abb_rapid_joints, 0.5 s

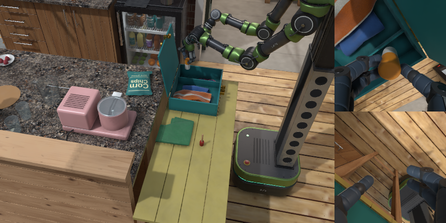R joints 18 11 87 38 -77 110, 584 -318 133, 10 -2 -99, -67 -74 -5, 51, tips 0 -35 146, 12 33 147, -12 33 146. L joints -23 30 72 14 -64 158, 652 -46 202, 0 0 -100, 74 -68 0, 24, tips 0 21 145, 12 -21 146, -12 -19 146. Torso joints 760. Base. Camera 447 1648 1472, 14 -68 -72, -98 -19 -1
T_ROB_R: MoveAbsJ [18.5,11.1,87.2,38.0,-76.7,110.0], vmax, fine, tool0;
T_ROB_R: g_MoveTo 50.9;
T_ROB_R: Set_thumb [0.0,-34.6,145.6];
T_ROB_R: Set_index [11.5,33.4,146.6];
T_ROB_R: Set_middle [-11.5,33.3,146.2];
T_ROB_L: MoveAbsJ [-22.8,29.5,72.2,14.1,-64.0,158.4], vmax, fine, tool0;
T_ROB_L: g_MoveTo 24.1;
T_ROB_L: Set_thumb [0.0,21.3,145.3];
T_ROB_L: Set_index [11.5,-20.8,146.5];
T_ROB_L: Set_middle [-11.5,-18.9,146.0];
Set_torso [759.9];
Set_base [0.0,0.0,0.0];

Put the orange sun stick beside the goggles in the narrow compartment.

T_ROB_R: MoveAbsJ [17.8,16.5,79.5,50.4,-83.4,88.4], vmax, fine, tool0;
T_ROB_R: g_MoveTo 51.9;
T_ROB_R: Set_index [11.5,33.6,146.6];
T_ROB_R: Set_middle [-11.5,33.4,146.3];
T_ROB_L: MoveAbsJ [-24.3,30.1,68.2,13.6,-60.2,159.0], vmax, fine, tool0;
T_ROB_L: g_MoveTo 9.0;
T_ROB_L: Set_thumb [0.0,11.0,142.2];
T_ROB_L: Set_index [11.5,-10.2,142.9];
T_ROB_L: Set_middle [-11.5,-11.9,144.0];
Set_base [0.0,0.1,0.0];
